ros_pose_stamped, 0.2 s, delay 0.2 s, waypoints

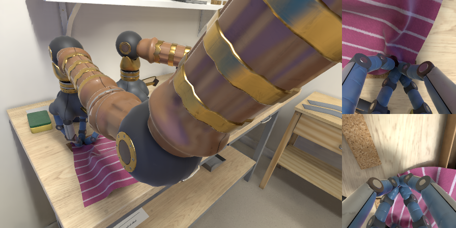R 687 56 935, 0 0 -100, -69 72 0, 3, tips 0 -10 181, 12 -1 180, 0 13 181, -14 0 181. L 720 227 923, 0 1 -100, -74 68 0, 0, tips 0 11 179, 25 0 176, 3 -4 178, -13 -2 178. Base. Camera 161 407 1367, 59 -63 -51, -68 -72 10
right_pose: {position: {x: 0.6873, y: 0.0556, z: 0.9351}, orientation: {x: -0.374, y: 0.927, z: -0.001, w: 0.000}}
right_gripper: {position: 0.0033}
right_thumb: {thumb_x: 0.0000, thumb_y: -0.0099, thumb_z: 0.1806}
right_index: {index_x: 0.0120, index_y: -0.0009, index_z: 0.1801}
right_middle: {middle_x: -0.0001, middle_y: 0.0129, middle_z: 0.1805}
right_ring: {ring_x: -0.0141, ring_y: -0.0001, ring_z: 0.1809}
left_pose: {position: {x: 0.7196, y: 0.2265, z: 0.9230}, orientation: {x: -0.403, y: 0.915, z: 0.003, w: 0.001}}
left_gripper: {position: 0.0000}
left_thumb: {thumb_x: 0.0000, thumb_y: 0.0105, thumb_z: 0.1788}
left_index: {index_x: 0.0247, index_y: -0.0001, index_z: 0.1761}
left_middle: {middle_x: 0.0026, middle_y: -0.0039, middle_z: 0.1776}
left_ring: {ring_x: -0.0135, ring_y: -0.0023, ring_z: 0.1784}
base: {forward: 0.0000, left: 0.0000, turn_left: 0.000}

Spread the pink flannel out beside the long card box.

right_pose: {position: {x: 0.6870, y: 0.0562, z: 0.9360}, orientation: {x: -0.367, y: 0.930, z: 0.001, w: 0.002}}
right_gripper: {position: 0.0000}
right_thumb: {thumb_x: 0.0000, thumb_y: -0.0014, thumb_z: 0.1761}
right_index: {index_x: 0.0015, index_y: -0.0004, index_z: 0.1746}
right_middle: {middle_x: -0.0002, middle_y: 0.0009, middle_z: 0.1743}
right_ring: {ring_x: -0.0014, ring_y: -0.0001, ring_z: 0.1746}
left_pose: {position: {x: 0.7146, y: 0.2253, z: 0.9263}, orientation: {x: -0.400, y: 0.917, z: 0.002, w: -0.001}}
left_thumb: {thumb_x: 0.0000, thumb_y: 0.0068, thumb_z: 0.1765}
left_index: {index_x: 0.0249, index_y: -0.0002, index_z: 0.1759}
left_middle: {middle_x: 0.0004, middle_y: 0.0020, middle_z: 0.1740}
left_ring: {ring_x: -0.0064, ring_y: -0.0003, ring_z: 0.1751}
base: {forward: -0.0002, left: -0.0002, turn_left: 0.000}
